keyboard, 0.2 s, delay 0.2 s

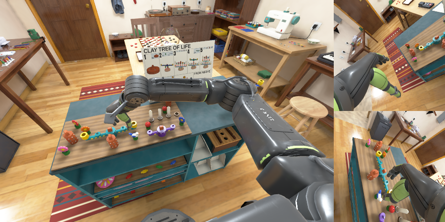R -178 413 334, 2 100 2, -90 1 44, 52, tips 15 14 124, 23 80 125, 6 80 125, -10 40 66, -21 39 60. L -485 271 138, 0 100 1, 30 1 -95, 96, tips 15 12 123, 21 -106 124, 4 -106 125, -13 -107 122, -28 -104 102. Base. Camera 535, 0 71 71, 100 0 0

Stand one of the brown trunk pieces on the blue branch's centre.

R> a16 f6 s7 q1
